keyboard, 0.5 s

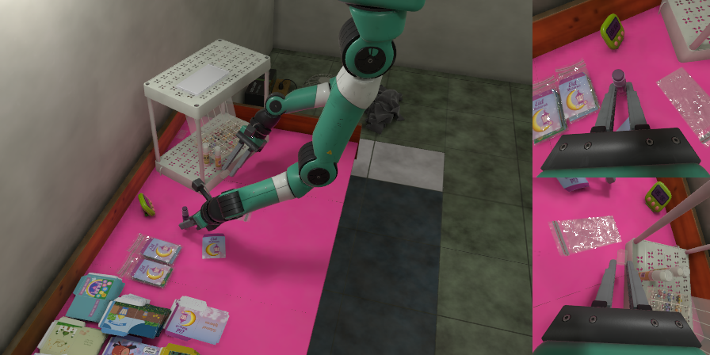R -95 1094 1286, -56 77 -30, -75 -32 58, 18. L -204 1120 1089, -56 71 43, 61 0 79, 17. Base. Camera 1162, 1 66 75, 100 -1 0

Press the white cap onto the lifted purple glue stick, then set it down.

R> a21 r31 s46 i26 q36 j17 x11 L> d6 r6 w10 e4 x10
